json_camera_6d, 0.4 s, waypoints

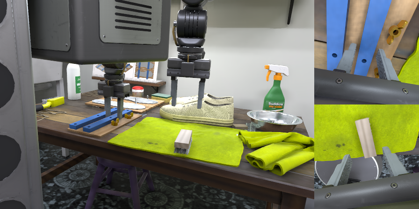R 82 -5 695, -4 97 24, 97 9 -23, 60. L -160 39 926, -4 97 24, 91 13 -39, 40. Base. Camera 291, 4 -97 -24
{"right": {"position": [0.082, -0.005, 0.695], "rotation": [0.241, -0.226, 0.944, 0.970, 0.094, -0.225], "gripper": 0.060}, "left": {"position": [-0.160, 0.039, 0.926], "rotation": [0.412, -0.200, 0.889, 0.910, 0.134, -0.391], "gripper": 0.040}, "base": [0.000, 0.000, 0.000]}

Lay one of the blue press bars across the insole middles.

{"right": {"position": [0.082, -0.005, 0.694], "rotation": [0.241, -0.225, 0.944, 0.970, 0.094, -0.225], "gripper": 0.060}, "left": {"position": [-0.160, 0.043, 0.927], "rotation": [0.412, -0.200, 0.889, 0.910, 0.134, -0.392], "gripper": 0.000}, "base": [0.000, 0.000, 0.000]}
